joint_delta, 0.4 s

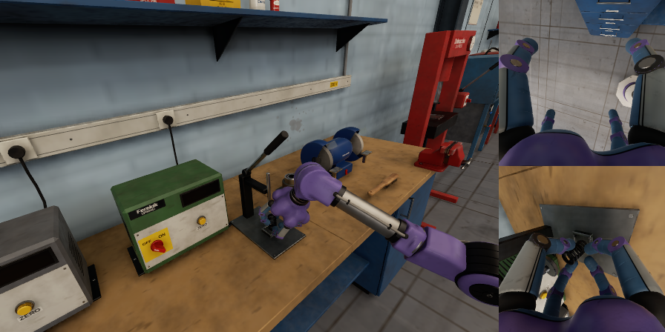R joints 32 15 83 34 -101 -84, 767 -430 64, 50 -21 -84, -26 89 -38, 31, tips 0 -31 178, 20 0 173, 0 20 173, -29 3 177. L joints 17 126 130 -95 80 -48, 466 414 379, 39 14 -91, 46 -89 6, 195, tips 0 110 179, 110 0 179, 0 -110 179, -110 0 179. Camera 507 169 589, 46 -79 -41, -88 -47 -8

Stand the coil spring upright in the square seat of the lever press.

R501501472482548480485t500508496i500500500m500500500r507491497
